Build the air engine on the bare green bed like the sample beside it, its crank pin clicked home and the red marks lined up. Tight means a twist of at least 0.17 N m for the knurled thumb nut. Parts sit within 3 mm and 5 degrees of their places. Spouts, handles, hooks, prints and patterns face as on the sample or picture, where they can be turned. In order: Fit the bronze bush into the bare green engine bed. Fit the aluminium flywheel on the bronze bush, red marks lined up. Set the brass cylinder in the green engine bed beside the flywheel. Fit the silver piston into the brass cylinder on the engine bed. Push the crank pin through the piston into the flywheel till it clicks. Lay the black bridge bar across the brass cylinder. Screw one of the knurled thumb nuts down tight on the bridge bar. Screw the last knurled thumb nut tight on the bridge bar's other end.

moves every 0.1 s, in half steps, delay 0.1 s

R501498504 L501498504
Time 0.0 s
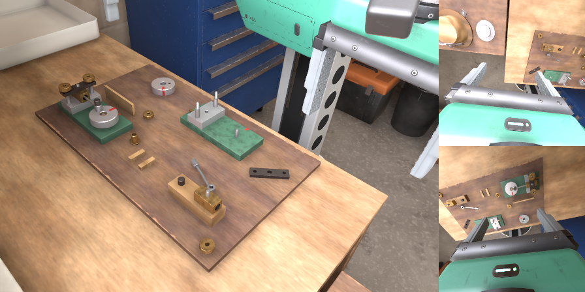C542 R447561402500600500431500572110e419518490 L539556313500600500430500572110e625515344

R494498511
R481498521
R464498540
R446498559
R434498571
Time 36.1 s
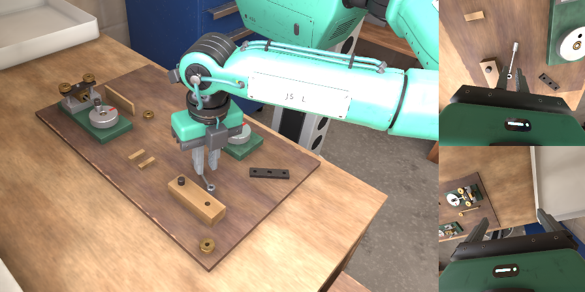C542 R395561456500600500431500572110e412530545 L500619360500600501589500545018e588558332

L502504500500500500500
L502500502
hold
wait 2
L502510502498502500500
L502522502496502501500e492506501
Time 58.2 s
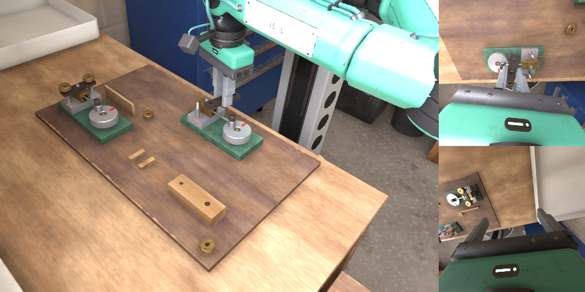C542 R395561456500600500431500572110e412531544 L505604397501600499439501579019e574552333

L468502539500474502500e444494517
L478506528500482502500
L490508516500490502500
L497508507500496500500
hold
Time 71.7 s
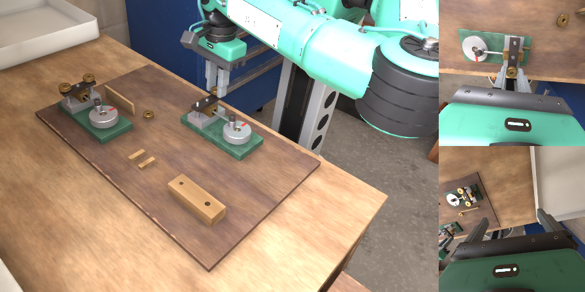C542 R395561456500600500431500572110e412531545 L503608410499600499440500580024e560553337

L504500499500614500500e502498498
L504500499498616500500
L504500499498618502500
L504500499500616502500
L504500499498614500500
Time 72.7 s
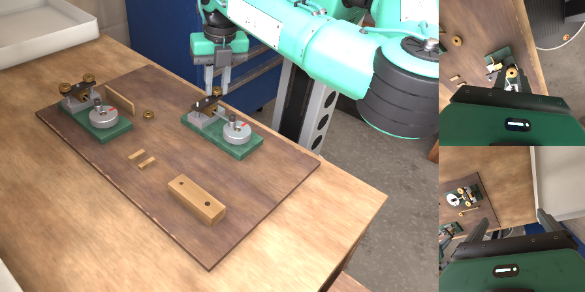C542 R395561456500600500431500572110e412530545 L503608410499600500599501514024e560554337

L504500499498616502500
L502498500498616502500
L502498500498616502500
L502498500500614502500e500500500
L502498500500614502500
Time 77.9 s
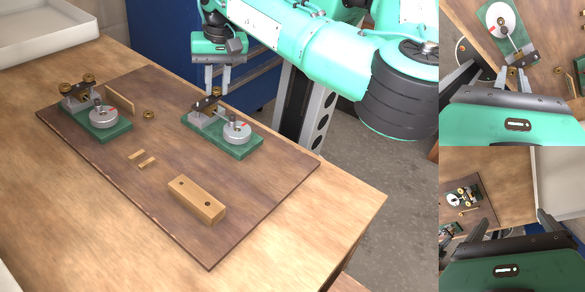C542 R395561456500600500431500572110e412530545 L503608410500600500400500496024e560554337

L504500499498586502500
L504500499500600502500
L504498499500608500500
L504498501500608500500
L504498501500608500500e498498500
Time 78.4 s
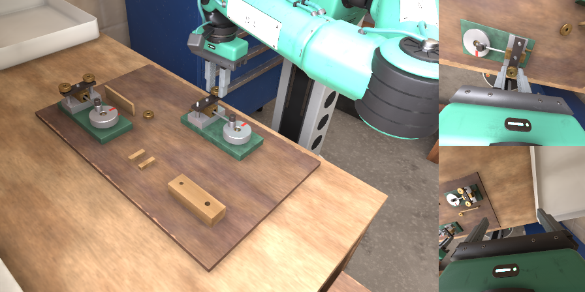C542 R395561456500600500431500572110e412530545 L503608410500600499427500569024e560554337

L504498501498608502500
L504498499498610502500
L504498499500610500500
L504498501500610500500e500496500
L504498501498608500500
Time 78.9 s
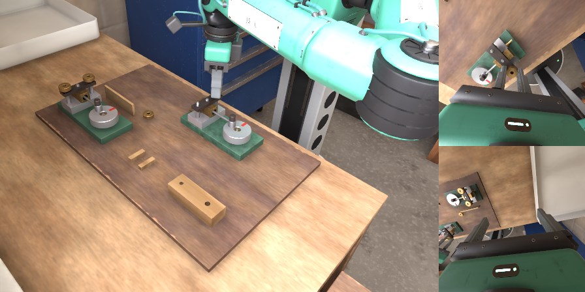C542 R395561456500600500431500572110e412530545 L503608410499600500527501596024e560554337

L502498502498608500500
L502498502498608500500
L504498501498608500500
L504498501498610502500e502498498
L504498501498610502500
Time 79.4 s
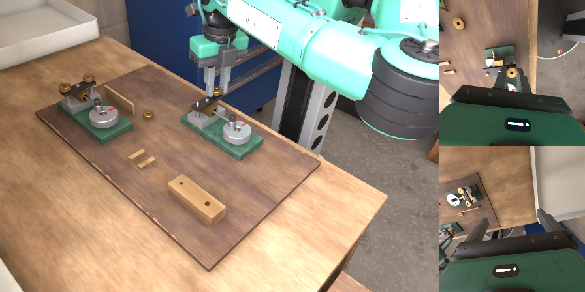C542 R395561456500600500431500572110e412530545 L503608410500600500595501531024e560554337

L504498501500610502500
L504498501500608502500
L504498501500608502500e500498500
L504498501498610502500
L504498501498610502500
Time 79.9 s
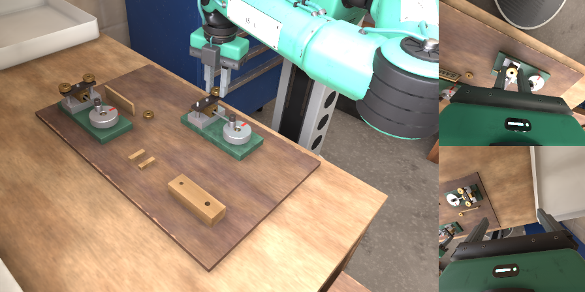C542 R395561456500600500431500572110e412530545 L503608410500600500578500437024e560553337

L504498501500610502500
L504498501500608500500e502500498
L504498501500610500500
L504498501500608500500
L504498501500610500500e500500498
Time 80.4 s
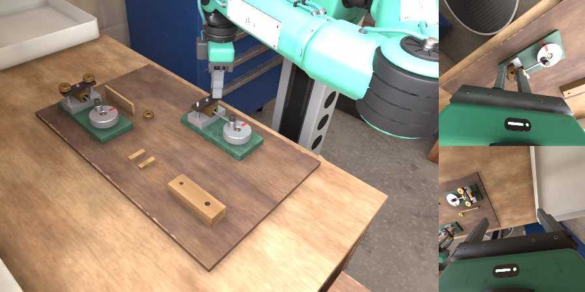C542 R395561456500600500431500572110e412530545 L503608410500600500500500400024e560553337

L504498501500606500500
L504498501500582500500
L504498501500554500510
L504498501500512500500
L502498500500472502500
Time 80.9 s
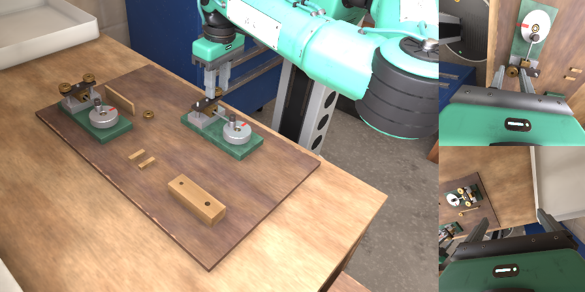C542 R395561456500600500431500572110e412530545 L503608410500600500436500423034e560554337

L502498500500432500500e502498498
L502498500500404500500
L502498500500392500500
L502498500500390500500e502500498
L502498500500392500500
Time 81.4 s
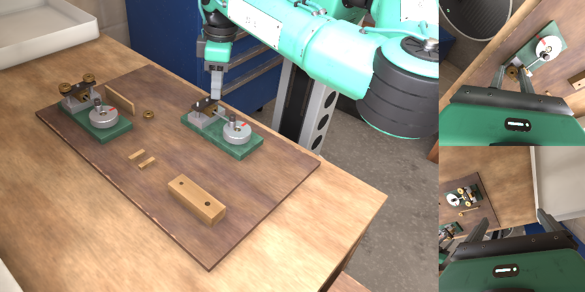C542 R395561456500600500431500572110e412531545 L503608410500600500501500400034e560554337

L502498502500390500500
L502500502502390500500e502502498
L502500500502390500500
L502498500500392500500
L504498499500390500500
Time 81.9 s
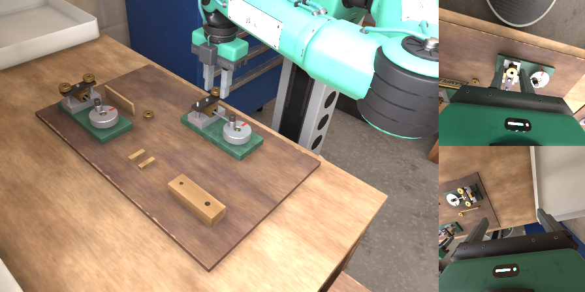C542 R395561456500600500431500572110e412531545 L503608410499600500589501455034e560554337

L502498500500390500500e498500500
L502500500500390500500
L502498502502392500500
L504498501502394500500e500500500
L504498499500390500500
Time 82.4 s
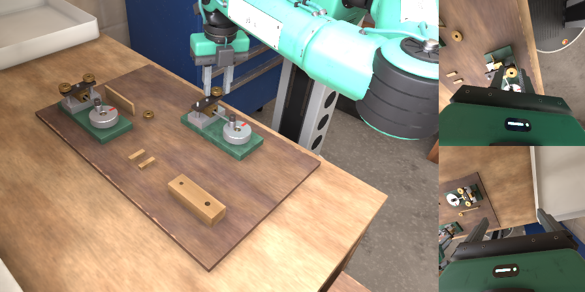C542 R395561456500600500431500572110e412531544 L503608410499600500587501550034e560554337

L502500500500392500500
L502500500502390500500
L502498500502390500500e500498500
L502498500500390500500
L502498500500392500500
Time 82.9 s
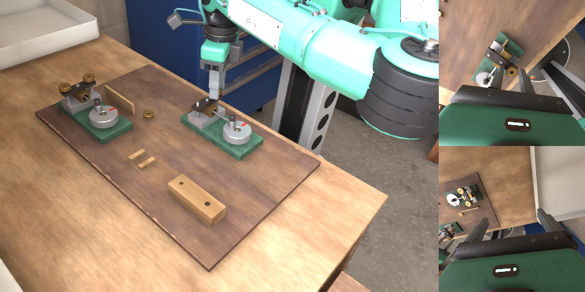C542 R395561456500600500431500572110e412530545 L503608410499600499516501599034e560554337

L502500502502390500500
L502498500502392500500e500500500
L504498499500392500500
L504498499500390500500
L502500502502392500500
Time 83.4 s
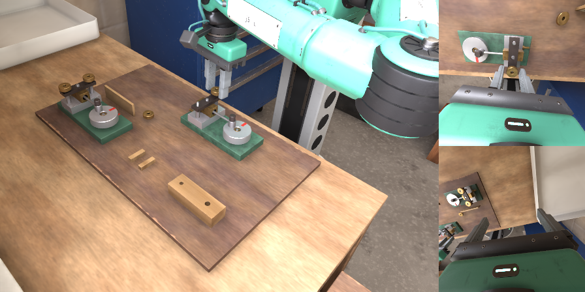C542 R395561456500600500431500572110e412531545 L503608410500600499420500560034e559554337

L502500500502394500500
L502498500500406500500e502496498
L502498500500422500500
L502498502500454500500
hold
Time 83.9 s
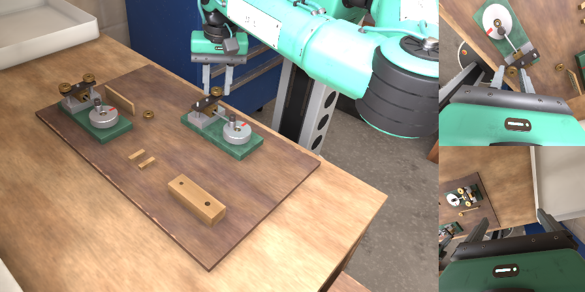C542 R395561456500600500431500572110e412530545 L503608410500600499400500492034e559553337

hold
L502498500500502500466
hold
hold
L504498499500500502500
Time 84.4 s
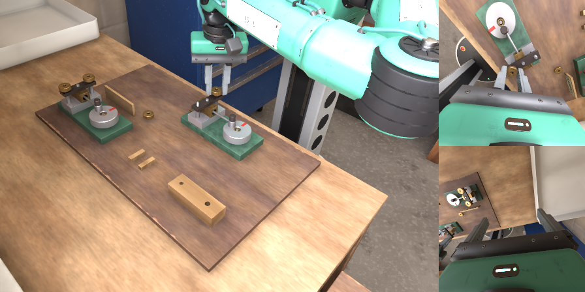C542 R395561456500600500431500572110e412530545 L503608410500600499401500490024e559554337

hold
hold
hold
L504498499500530500500
L504498499500560500500
L504498499498586500500
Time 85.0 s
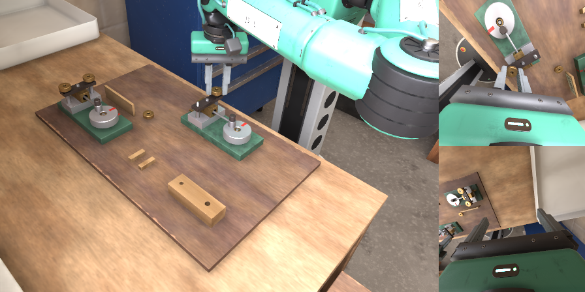C542 R395561456500600500431500572110e412530545 L503608410500600500400500497024e560554337

L504498499498600502500e500496500
L502498500500608502500
L502498500500608500500
L502498500500608500500
L502498500500608502500e502498500
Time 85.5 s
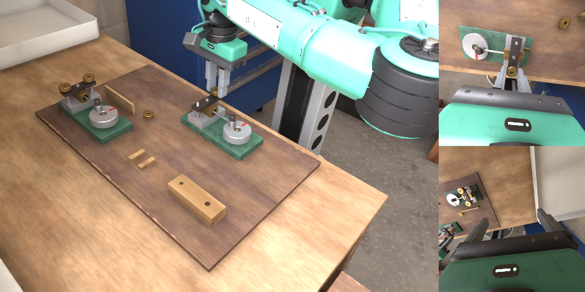C542 R395561456500600500431500572110e412530545 L503608410500600499442500582024e559554337

L502498500498610502500
L502498500498608502500
L502498500500608500500
L502498500498610500500
L502498502498610502500e500498500
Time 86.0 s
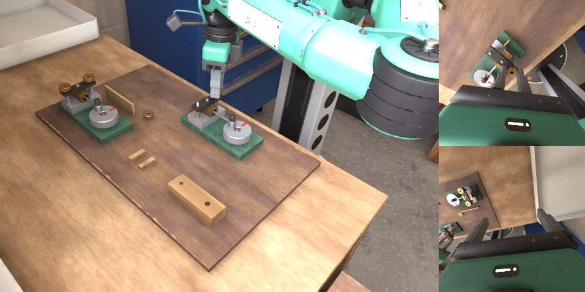C542 R395561456500600500431500572110e412530544 L503608410499600500527501596024e560554337

L502498502498608502500
L502498502498608502500
L502498502498608502500
L502498502498608502500e500498500
L502498502498610502500
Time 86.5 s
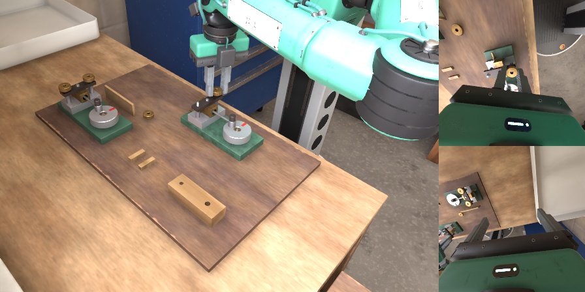C542 R395561456500600500431500572110e412530545 L503608410499600500595501531024e560554337

L502498502498610502500
L502498502500610502500e502500498
L504498501500610502500
L504498501500608502500
L504498501500610502500
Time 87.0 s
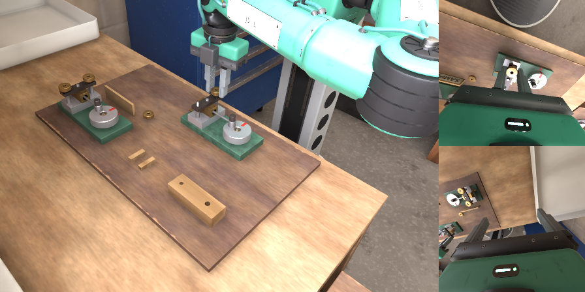C542 R395561456500600500431500572110e412531545 L503608410500600500578500437024e560553337

L504498501500610502500e502498500
L504498501500610502500
L504498501500608500500
L504498501500608500500
L504498501500604500500
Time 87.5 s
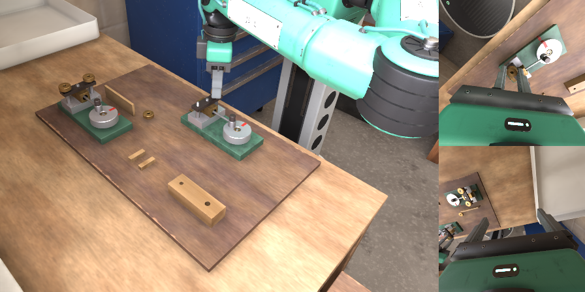C542 R395561456500600500431500572110e412530545 L503609410500600500481500402024e560554337

L504498501500584500500e498498500
L504498501500554500510
L504498501500512500500
L502498500500470500500
L502498500500432500500
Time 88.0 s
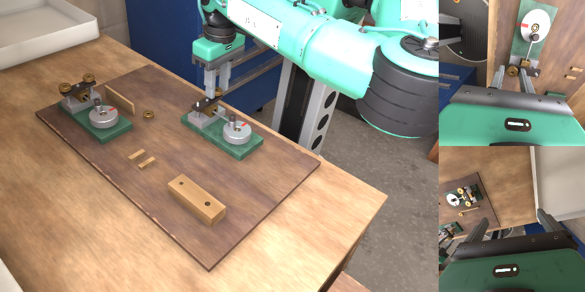C542 R395561456500600500431500572110e412530545 L503608410500600500439500421034e560553337

L502498500500406500500
L502498500500392500500e502498498
L502498500500392500500
L502498500500392500500
L504500499500392500500
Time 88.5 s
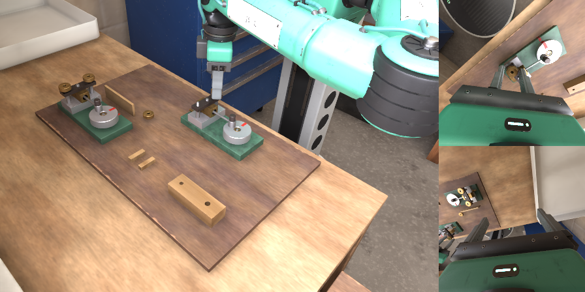C542 R395561456500600500431500572110e412530545 L503608410500600500512500401034e560553337

L504500499500392500500e502500498
L502498500500390500500
L502498502502392500500
L502498502502390500500
L502500500500390500500e500498498
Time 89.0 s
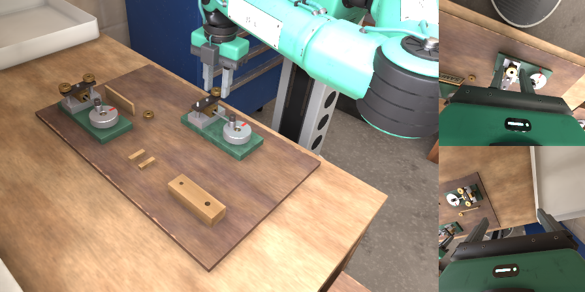C542 R395561456500600500431500572110e412530545 L503608410499600500589501455034e560554337

L502498500500390500500
L502498500500390500500
L504498499502392500500
L502500500502392500500e500498500
L502500500500392500500
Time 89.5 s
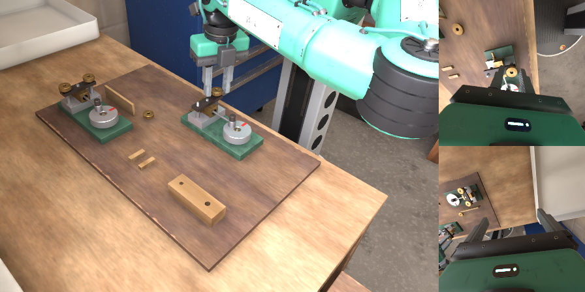C542 R395561456500600500431500572110e412530545 L503608410499600500587501550034e560554337

L502498502500392500500
L504498501502392500500
L502498500502392500500
L502498500500390500500e500498498
L502498500500390500500
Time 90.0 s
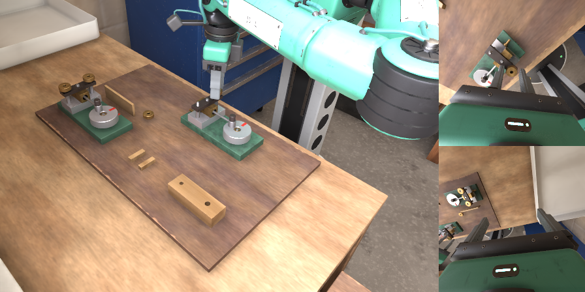C542 R395561456500600500431500572110e412530545 L503608410499600499506501600034e560554337

L502498500502392500500
L502500500502390500500
L504500499502392500500e500498500
L504498501500392500500
L502498502500392500500
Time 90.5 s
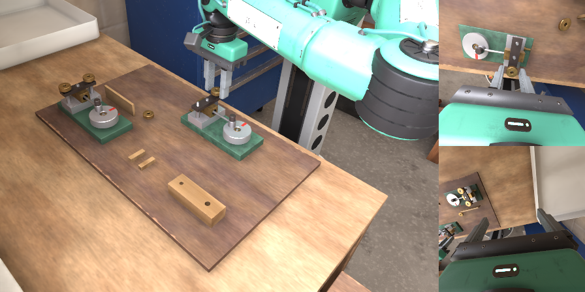C542 R395561456500600500431500572110e412530545 L503608410500600499420500560034e560554337

L502498502502406500500
L502500500502424500500
L502498500500456500500
L502498500500484500500
hold
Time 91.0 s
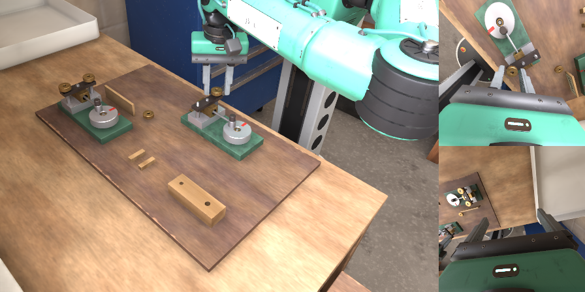C542 R395561456500600500431500572110e412530545 L503608410500600500400500490034e559554337

L504500499500500500466
hold
hold
hold
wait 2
L502498500500530500500
